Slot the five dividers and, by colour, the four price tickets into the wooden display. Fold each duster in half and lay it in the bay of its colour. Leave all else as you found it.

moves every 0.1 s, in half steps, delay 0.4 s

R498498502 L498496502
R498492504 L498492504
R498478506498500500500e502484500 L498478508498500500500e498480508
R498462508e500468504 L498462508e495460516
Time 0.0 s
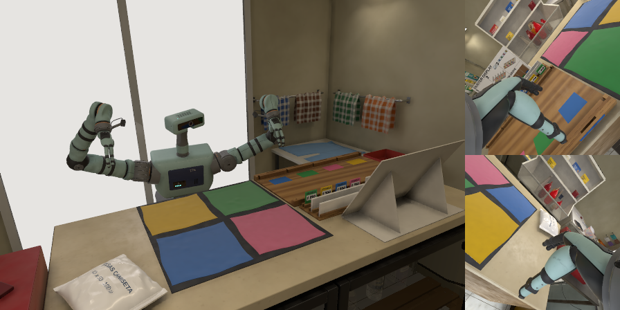C518 R381589540500600500533500406080t513490603i518589604m503590605e327600580 L550599613500600500467500594081t513510603i518411604m503410605e556610683

R496450510e500454510 L496452510e491442522
R496444508e504450508 L496446510e487436521
R498444504e506450504 L498446504e485434519
R500454500e504456504 L498454500e487440519
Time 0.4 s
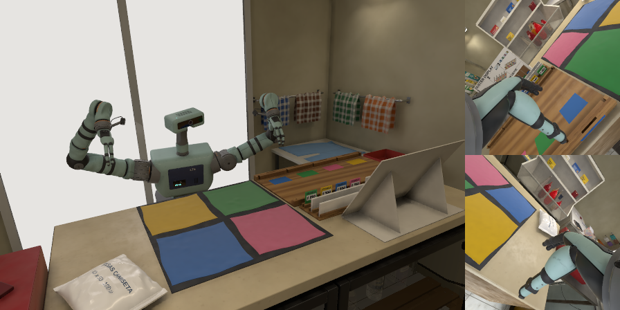C518 R381586540500600500533500406080t513490603i518589604m503590605e327598580 L551596613500600500467501594081t513510603i518411604m503410605e556608683

R500460498e500460506 L500460498e489444520
R500458498e500458508 L500458500e489442520
R500456500e502456508 L498456502e487438521
R500456502e502458506 L498456502e485436521
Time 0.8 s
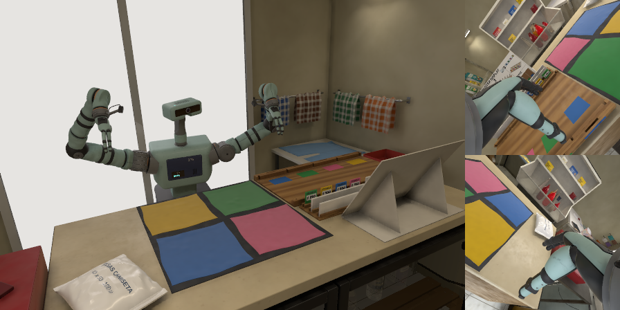C518 R381574542500600500533499406080t513490603i518589604m503590605e327587583 L550585615500600500467500594081t513510603i518411604m503410605e553594688

R498460502e500460506 L500460502e485438519
R498462500e500460506 L500460500e483438519
R500464498e502462504 L500462498e483438517
R502472496e500468502 L500470498e485442517
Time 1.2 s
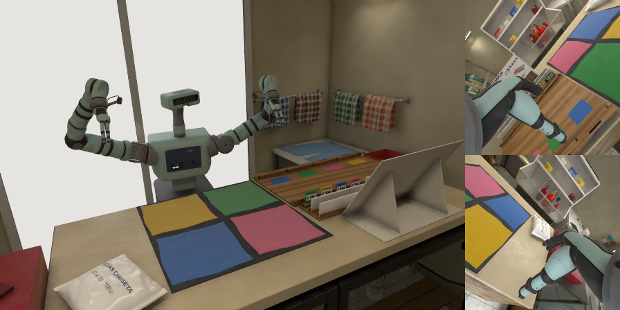C518 R381565541500600500533500406080t513490603i518589604m503590605e328577584 L550575614500600500467500594081t513510603i518411604m503410605e550581692

R500486496500500500500e498480500 L500484498500500500500e489458514
L500496500e494482506
hold
hold
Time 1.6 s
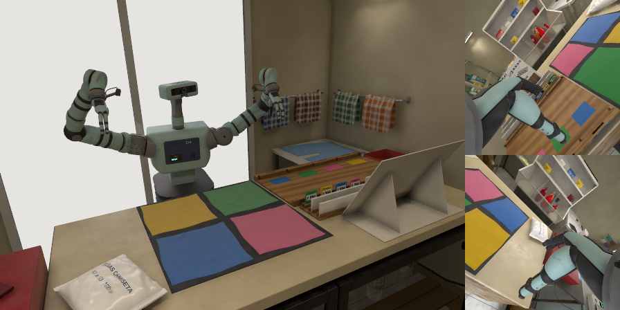C518 R381558541500600500533500406080t513490603i518589604m503590605e328568586 L550567614500600500467500594081t513510603i518411604m503410605e546567696

hold
hold
B500502499
B498507497
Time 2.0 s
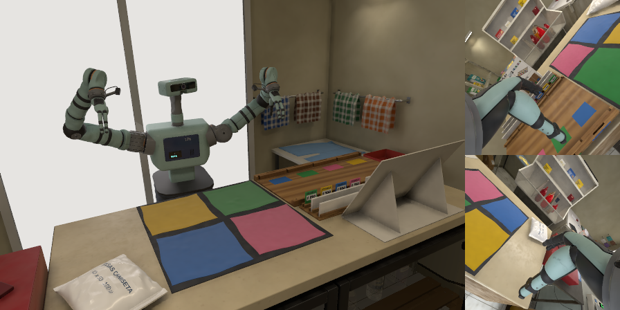C518 R381557540500600500533500406080t513490603i518589604m503590605e327566586 L551567613500600500467500594081t513510603i518411604m503410605e545561698

B496514493
R506494506500500500500 B495521489
B493528485
B491535482
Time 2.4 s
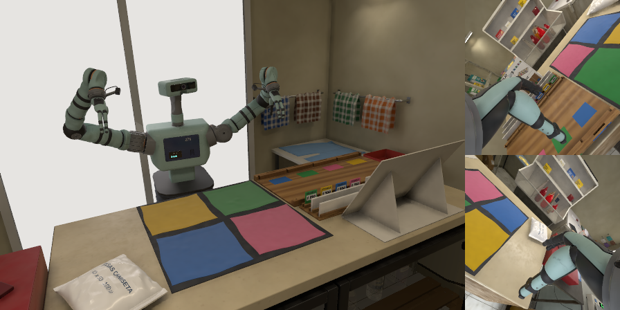C518 R381557540500600500533500406080t513490603i518589604m503590605e328566586 L550567613500600500467500594081t513510603i518411604m503410605e545561698

B490542479
B488548476
B487553474
L502498504 B487557471
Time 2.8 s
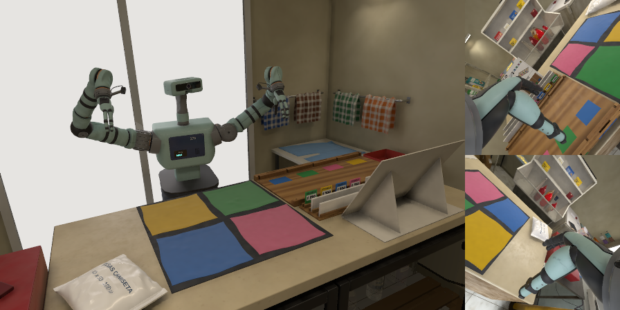C518 R385557548501600500529500404080t513490603i518589604m503590605e333566594 L557567614500600500470500596081t513510603i518411604m503410605e554562699

B486561469
B485564468
B485566467
B485568466
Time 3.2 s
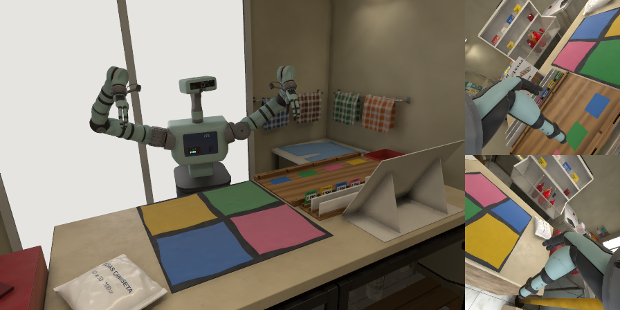C518 R395557563501600500522500402080t513490603i518589604m503590605e345566613 L572567616501600500478500598081t513510603i518411604m503410605e574562701

R504496502 B484568466
B484568466
B485567466
B485565467
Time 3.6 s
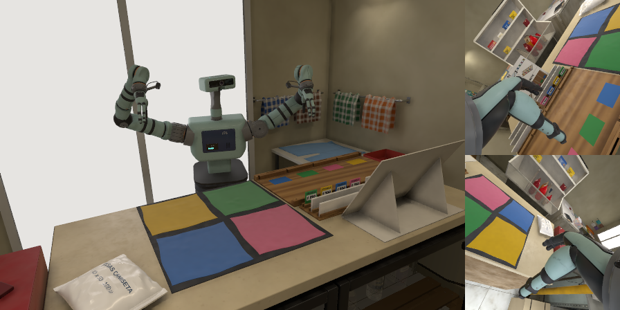C518 R410557582501600500512500401080t513490603i518589604m503590605e365566635 L591567617500600500488500599081t513510603i518411604m503410605e600561701

B485562469
B486558471
B487554473
B489549475
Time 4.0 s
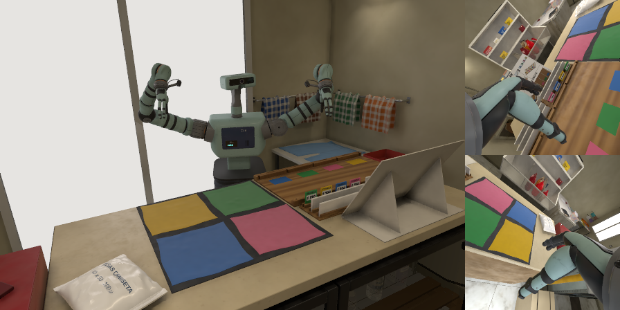C518 R427557600500600500501500400080t513490603i518589604m503590605e388566658 L611567615500600500498500600081t513510603i518411604m503410605e629561698

B490544478
B491538481
B492531484
B494524487
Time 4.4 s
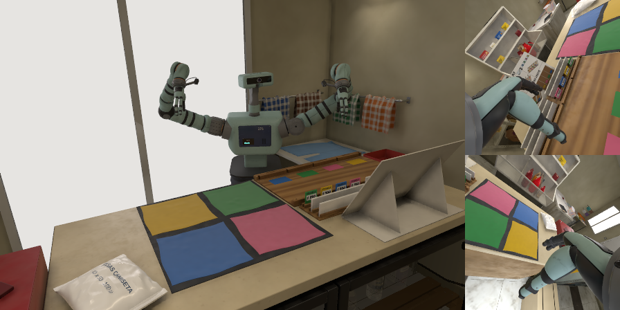C518 R444557613500600500493500400080t513490603i518589604m503590605e410566675 L628567612500600500507500600081t513510603i518411604m503410605e653561693

B496517491
B498510495
hold
hold
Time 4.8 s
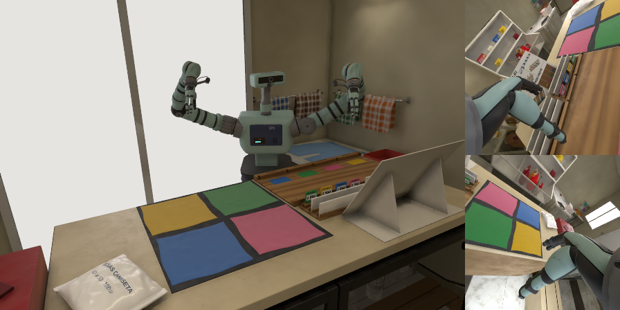C518 R454557621500600500487500401080t513490603i518589604m503590605e425566685 L638567610500600500513500599081t513510603i518411604m503410605e669561688

hold
hold
hold
hold
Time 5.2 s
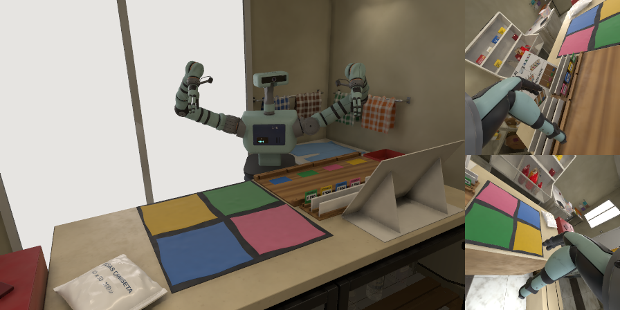C518 R456557622500600500486500401080t513490603i518589604m503590605e429566688 L640567609500600500514500599081t513510603i518411604m503410605e674561687

hold
hold
hold
L506506498500496500500t500498500i500501500m500501500
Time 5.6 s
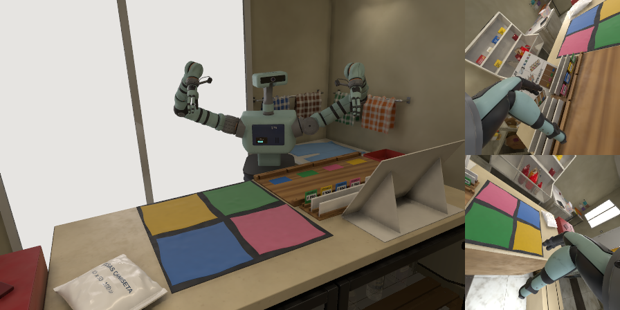C518 R456557623500600500486500401080t513490603i518589604m503590605e429566688 L639567609500600500514500599081t513510603i518411604m503410605e674561687

L514518495500494500500t500492502i500505501m500503500
L518524491500492500500t500495501m500504500
L521524489500490500500t500498501m500502500
L523528487500488500500m500503500
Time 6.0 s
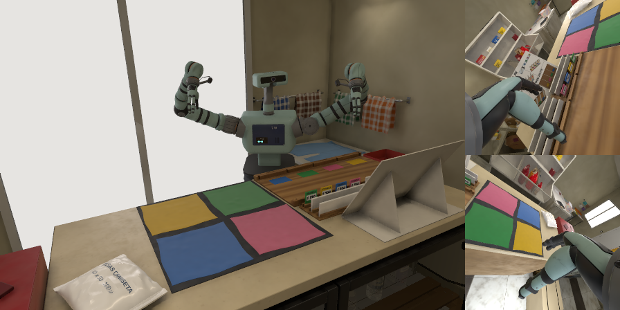C518 R456557622500600500486500401080t513490603i518589604m503590605e429566688 L639567609500600500514500599081t513510603i518411604m503410605e674561687

L525534485500488500500t500498500i500503500m500503500
L527538483500486500500t500496501i500503501m500501500
L531542481500484500500t500486502i500509502m500504501
L535548480498482500500t500498499i500504500m500505500
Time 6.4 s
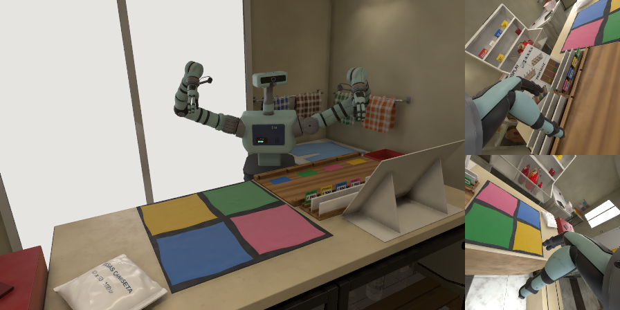C518 R456557622500600500486500401080t513490603i518589604m503590605e429566688 L644573606500600500507500600078t513506605i518416605m504414605e676566685

L537552478498480498500t500500499i500501499
L539552478500480498500i500499499m500504500
L539552478500480500500t500499499i500502499m500505500
L537552478500480500500t500497500i500504500m500505500
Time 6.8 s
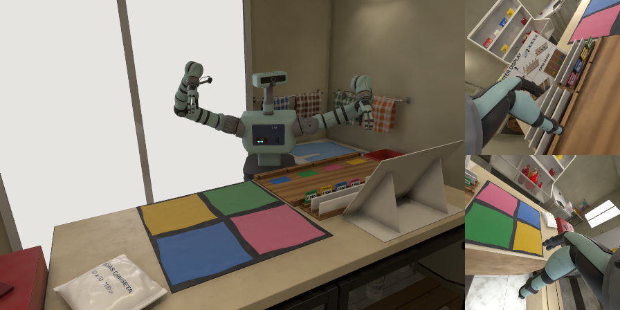C518 R456557623500600500486500401080t513490603i518589604m503590605e429566688 L650582601500600500495500600066t513498606i518422607m504417606e679574682

L537552478500482498500t500494500i500504500m500505500
L535548478500482498500i500505500m500505500
L533544480500482500500t500494500m500505500
L529538483498486500500i500504500m500505500
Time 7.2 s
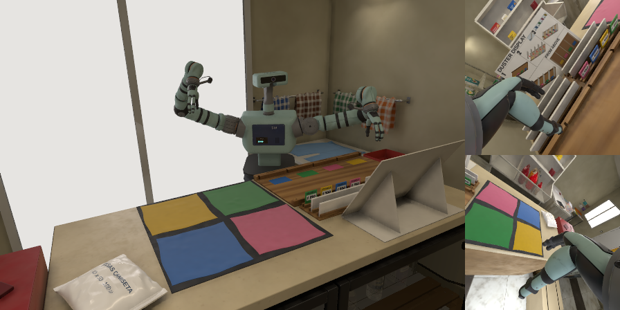C518 R456557622500600500486500401080t513490603i518589604m503590605e429566688 L659595595499600500480500598063t513499605i518424605m504423605e682584679

L525534485498488498500t500497500i500505500m500505500
L523530487500488498500t500497500i500505500m500505500
L521526489500488500500t500496500i500505500m500505500
L516522491498490500500t500496500i500504500
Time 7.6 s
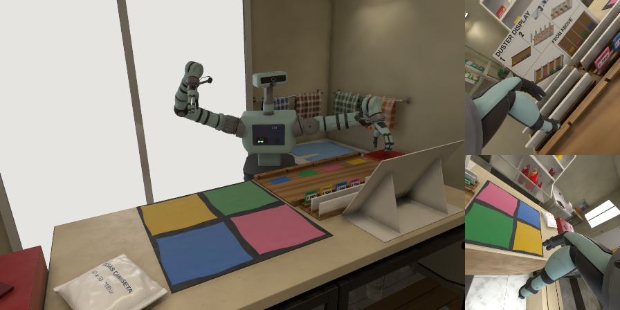C518 R456557622500600500486500401080t513490603i518589604m503590605e429566688 L667606590500600501467499594051t513493605i518429605m504429605e682589678

L512518493498492500500t500496500
L508510496i500502500m500501500
Lt500488498i500508499m500504499
L500496504t500498500i500502500m500501500
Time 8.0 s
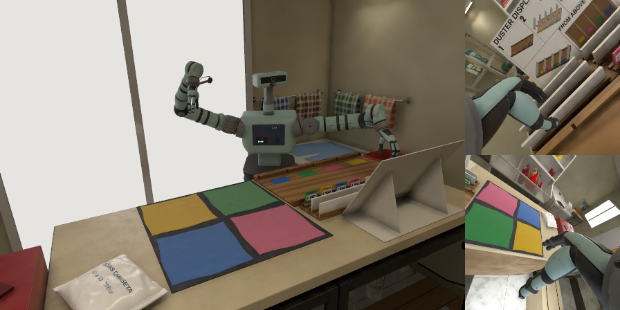C518 R456557622500600500486500401080t513490603i518589604m503590605e429566688 L672613587500600500459500591041t513489605i518435605m504435605e683591676

Li500498500m500499500
hold
hold
L500494504
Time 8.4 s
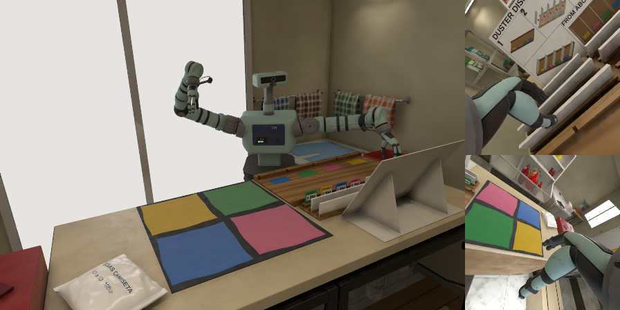C518 R456557622500600500486500401080t513490603i518589604m503590605e429566688 L674615585500600500456500590030t513482604i518440605m504438605e683593676

L500494506t500501500
hold
hold
L500502502t500499500i500502500m500502500
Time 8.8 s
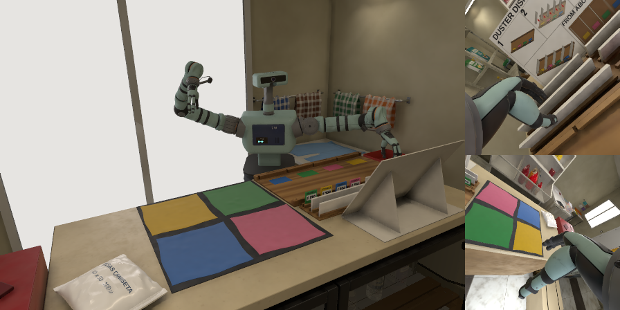C518 R456557623500600500486500401080t513490603i518589604m503590605e429566688 L674615585500600500456500590035t513484605i518437605m504437605e683593676

L502508500t500494499i500503500
L504512498t501483496i500510498m500505498
L506514496t500496500i500504500m500504500
L506518496t500496500i500503500m500502500
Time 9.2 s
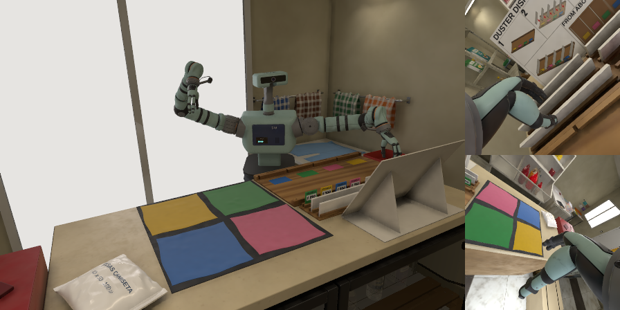C518 R456557623500600500486500401080t513490603i518589604m503590605e429566688 L674615586500600500456500590036t513485605i518436605m504437605e683593676

L504522498t501491498i500507499m500505500
L502526500t500503500i500499500m500500501e498526494
L502528500t500493498i500505499m500503499
L500528502t499507502i500497501m500500501
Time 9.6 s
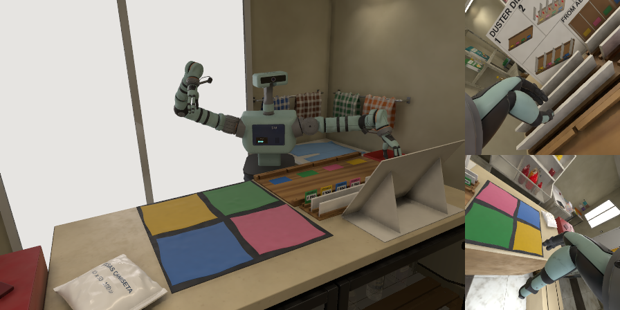C518 R456557622500600500486500401080t513490603i518589604m503590605e429566688 L675619585500600500456500590021t513475603i518443605m504441605e683595676

L500526502
L500520504
L498518504
L498514502
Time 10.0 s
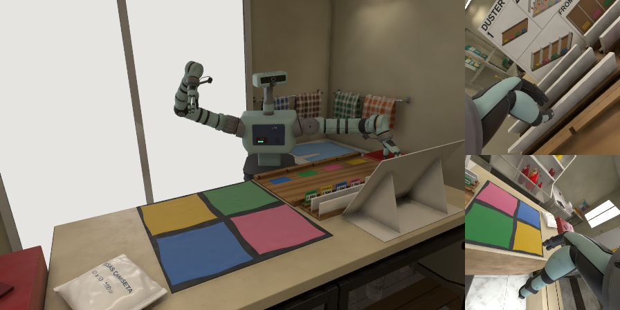C518 R456557622500600500486500401080t513490603i518589604m503590605e429566688 L676625584500600500456500590014t513472603i518446604m504444605e683600675

L500510502
L500504504
hold
hold
